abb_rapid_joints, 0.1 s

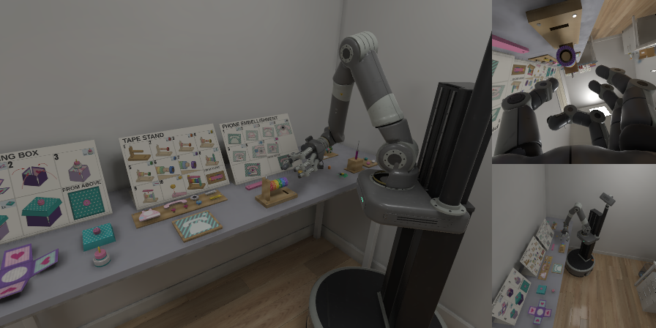R joints 22 24 -34 142 45 104 88, 426 -66 132, 62 70 -35, -66 71 26, 56, tips 0 -41 176, 30 47 178, 0 38 178, -30 -25 119. Torso joints 657. Base. Camera 370 975 583, 22 -89 -39, -97 -23 -1
MoveAbsJ [21.5,24.2,-33.5,142.5,45.1,103.9,87.7], vmax, fine, tool0;
g_MoveTo 56.1;
Set_thumb [0.0,-41.2,176.4];
Set_index [30.3,46.7,178.1];
Set_middle [0.0,38.1,178.3];
Set_ring [-30.3,-25.4,119.3];
Set_torso [657.2];
Set_base [0.0,0.0,0.0];

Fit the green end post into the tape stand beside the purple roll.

MoveAbsJ [21.2,22.4,-34.1,142.3,43.9,104.2,89.5], vmax, fine, tool0;
g_MoveTo 55.8;
Set_thumb [0.0,-40.8,176.4];
Set_index [30.3,46.8,178.2];
Set_middle [0.0,37.7,178.2];
Set_ring [-30.3,-25.4,119.8];
